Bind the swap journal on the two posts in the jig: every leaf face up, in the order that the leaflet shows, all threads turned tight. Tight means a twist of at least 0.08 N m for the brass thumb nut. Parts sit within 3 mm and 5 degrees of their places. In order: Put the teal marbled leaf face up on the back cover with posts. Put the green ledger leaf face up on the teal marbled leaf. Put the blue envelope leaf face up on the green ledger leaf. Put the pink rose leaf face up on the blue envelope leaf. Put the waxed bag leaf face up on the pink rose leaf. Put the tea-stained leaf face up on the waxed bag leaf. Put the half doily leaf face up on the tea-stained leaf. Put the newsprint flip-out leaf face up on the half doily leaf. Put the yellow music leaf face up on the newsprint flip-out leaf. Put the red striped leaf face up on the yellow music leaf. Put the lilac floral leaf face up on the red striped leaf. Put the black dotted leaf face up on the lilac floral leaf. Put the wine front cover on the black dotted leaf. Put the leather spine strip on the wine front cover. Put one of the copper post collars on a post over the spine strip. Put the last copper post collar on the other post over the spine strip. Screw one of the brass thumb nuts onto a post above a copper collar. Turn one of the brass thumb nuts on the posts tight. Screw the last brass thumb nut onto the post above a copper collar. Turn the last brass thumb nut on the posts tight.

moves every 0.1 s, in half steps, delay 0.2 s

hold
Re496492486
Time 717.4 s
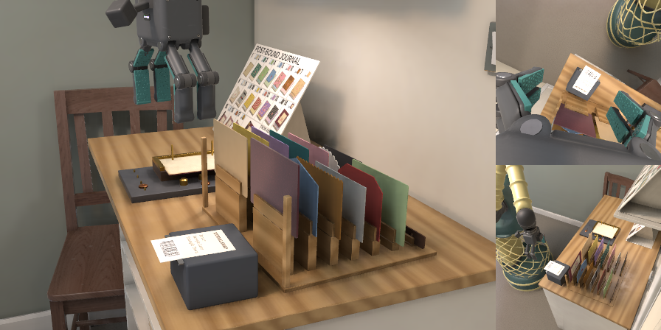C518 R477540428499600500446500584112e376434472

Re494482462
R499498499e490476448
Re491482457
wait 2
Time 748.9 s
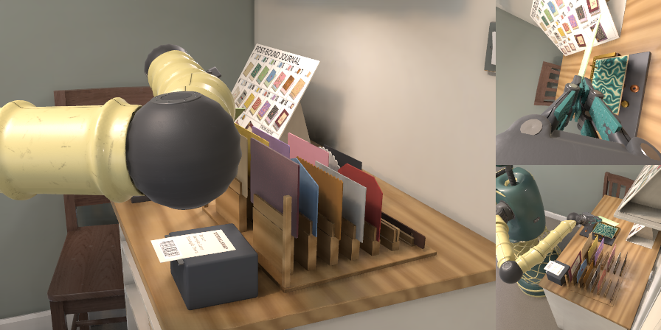C518 R466573554503547588511587453001e486547386

R494518503
hold
hold
hold
hold
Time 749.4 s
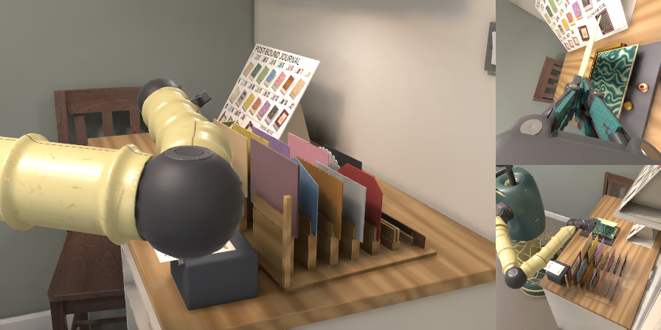C518 R463579556502543590515589457001e486554386

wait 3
R499518501
R499534501
R499534501
R499528501
R499526501
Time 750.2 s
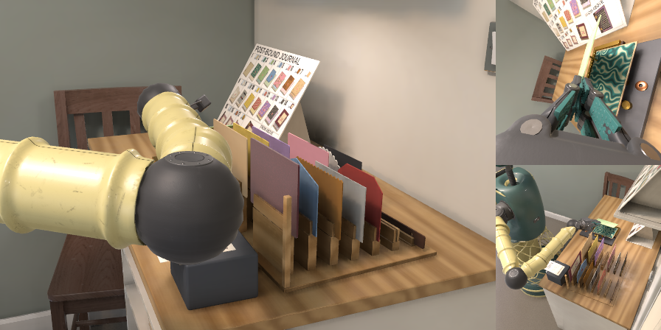C518 R463584556502543590515589457001e486558386

R500530500
R500530500
R499526501
R497516500
hold
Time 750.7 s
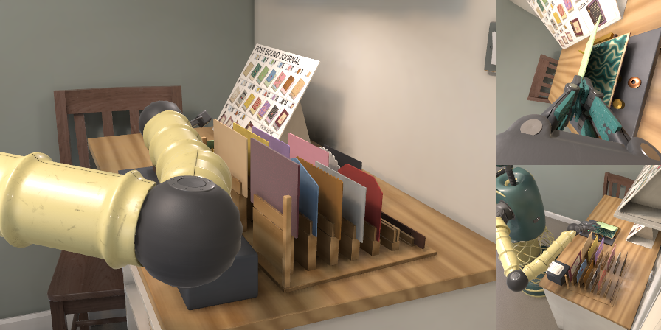C518 R463591556502543590515589457001e485564386

R500500500
hold
R500500500500500500510
R500500500500500500507
hold
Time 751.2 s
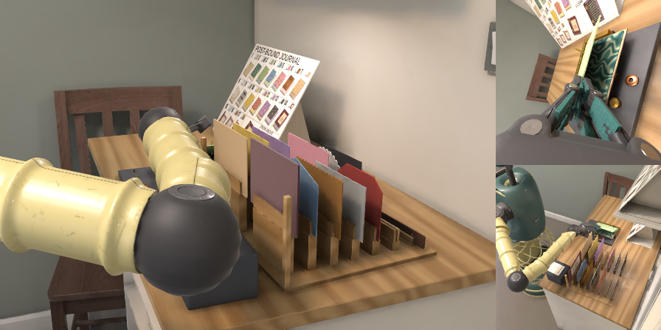C518 R463593556502543590515589457001e485565386

hold
R500498497
R499488480
R498478458
R497470441
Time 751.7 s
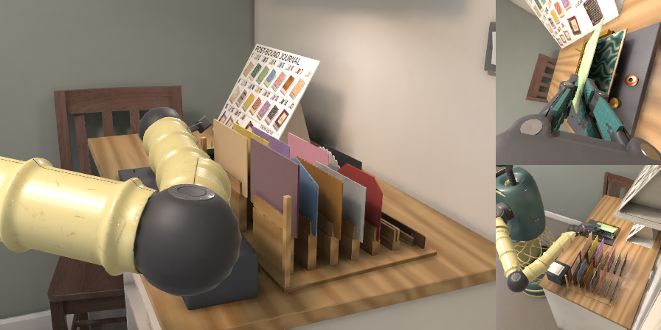C518 R463592555502543590515589457013e485564384

R500464435497500503505
R511444443489506509500
R520424454479512514509
R529412465473516518500e490372491
R534408469468518520506e489380498
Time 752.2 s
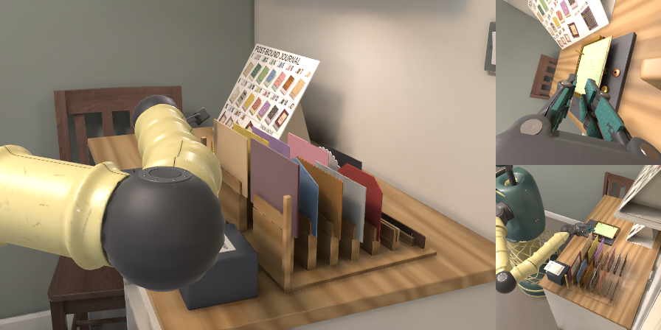C518 R465581540503548588510587452021e481545370

R541408467467522521500
R542410465464524522507
R545418462464526522500
R547424459464526519508
R552436455465528517500
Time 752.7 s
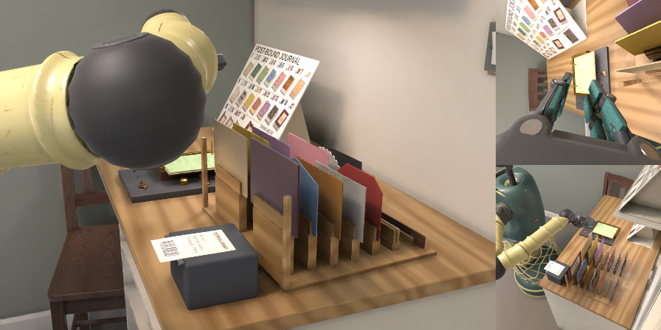C518 R475558530508572569483569430036e477517371

R556446453465530515509
R560458452464532513500e487440523
R561466450465532512510e489448527
R565476446467534510500e489450527
R568484443465534509510e489454527
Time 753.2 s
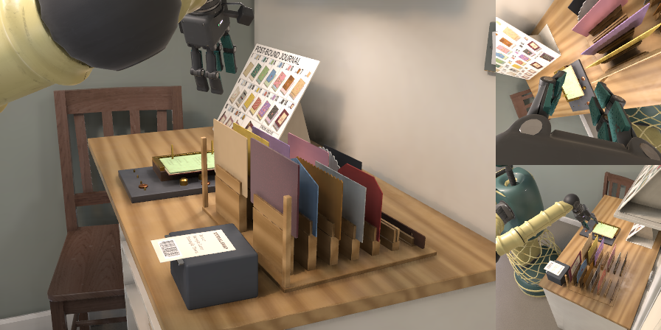C518 R490543518511591541455541421056e472500375

R572494441465534506500e492460530
R576504439465534503508e494466530
R577514435465536500500e497472530
R577522435466536499505
R580530435469534496500
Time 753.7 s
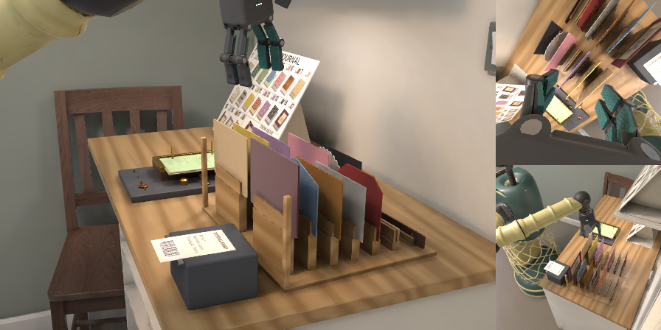C518 R509541502512599508430514430080e471491381

R579536437470532494503
R573536440470528494500
R564534447473524494500
R549526461480520495500
R533518473486514495500e508508515
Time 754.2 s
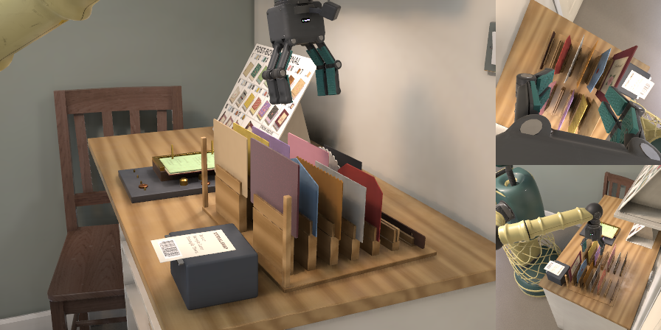C518 R529550485513597478413500451088e472489389

R516508488e506506508
R506504497497502497503
hold
hold
hold
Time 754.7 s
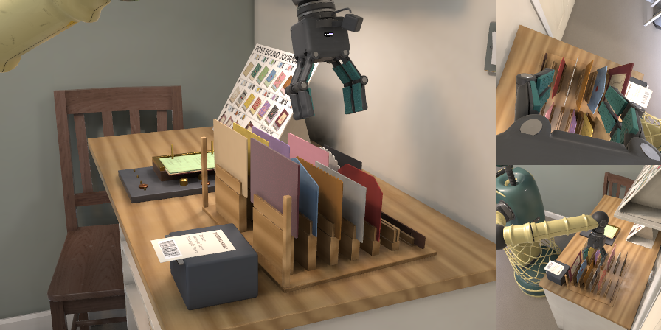C518 R535554479513594469409499459091e473490391

hold
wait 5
R477494501500500500460
R455488502500500500460
R432484501500500500460
R422492500500500500460
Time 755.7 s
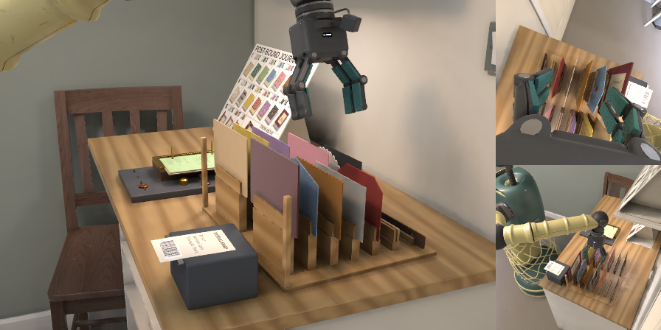C518 R532553480513594468409499459087e472488389

R434518502500500503468
R455546502500500503500e504516487
R477562501e512526492
R493562499e514526496
R497560500e514526502
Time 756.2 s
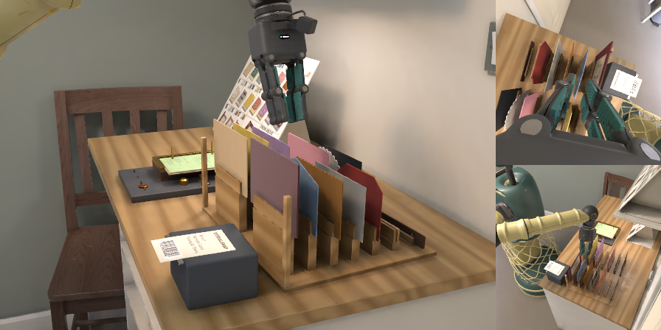C518 R516558480513594469409499458022e470488385

R499560501e513526501
R501550501e511522502
R500536500
R499518501
R499506501
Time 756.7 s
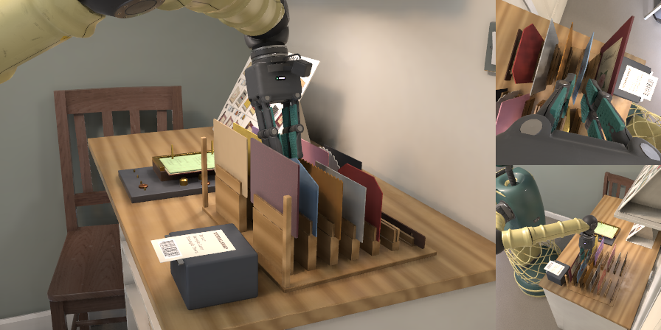C518 R516573480512594468409498459022e474494385

hold
hold
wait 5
R500500500500500500478
hold
hold
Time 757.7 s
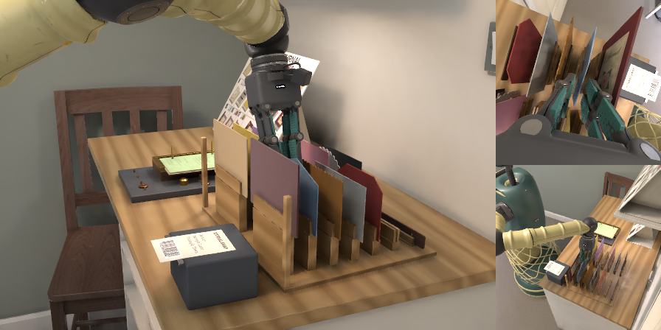C518 R516574480512594469409498459020e474495385

hold
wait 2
R499492501
R499476501
R499462501
R499454501
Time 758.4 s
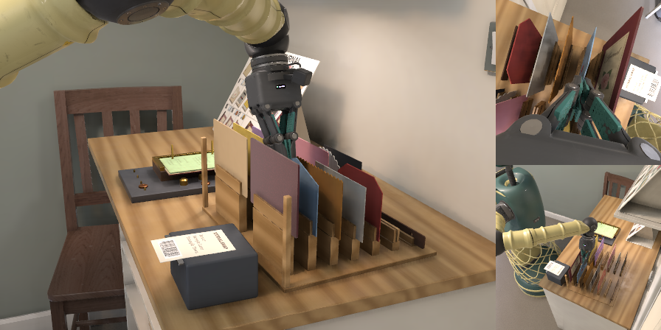C518 R516573480512594469409498459001e473494385

R499444501
R500424503e486474498
R496406507503496500500
R488396516507492501500
R479400529513486504500
